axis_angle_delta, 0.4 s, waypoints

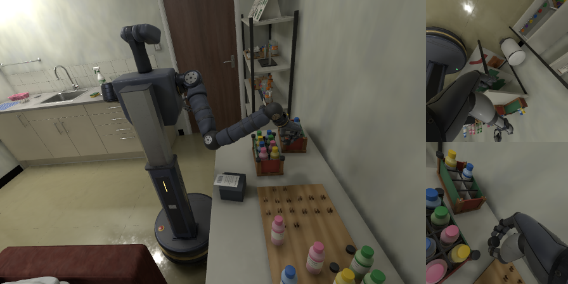R -146 -668 1003, 0 1 -100, 46 -89 -1, 20, tips 16 28 124, 24 63 125, 6 63 125, -10 42 56, -22 42 51. L 575 -93 972, -28 -96 7, 9 5 99, 96, tips 15 12 123, 21 -106 124, 4 -106 125, -13 -107 122, -28 -104 102. Base. Camera -978 -420 1572, 83 11 -54, 5 -99 -13

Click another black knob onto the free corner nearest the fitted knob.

right position: 12.0 -8.0 0.3; rotation: 0.00 0.00 -1.00 26.5; gripper: 0.5; thumb: 0.1 1.3 -0.3; index: -0.1 -0.6 -0.2; middle: 0.0 -0.6 -0.2; ring: 0.0 -0.1 0.0; little: 0.0 0.0 0.0
left position: 0.0 0.0 0.0
base: 0.0 0.0 0.0
